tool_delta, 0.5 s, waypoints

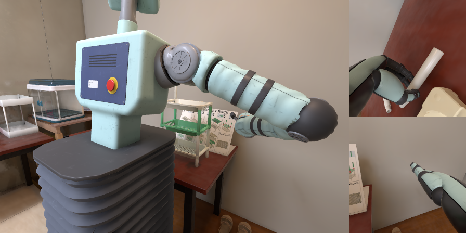R 342 288 771, -14 71 69, 96 -7 27, 25, tips 47 87 63, 23 121 81, 4 129 85. L -338 467 1241, -19 97 17, -66 0 -75, 13, tips 13 -25 104, 20 -50 105, 6 -50 105. Base. Camera 1109, 0 24 97, 100 -2 0

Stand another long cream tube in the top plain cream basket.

R500500500500500500501t500500499i500501499 L494500476500500501488t501490497i499505499m500505498 B500500500
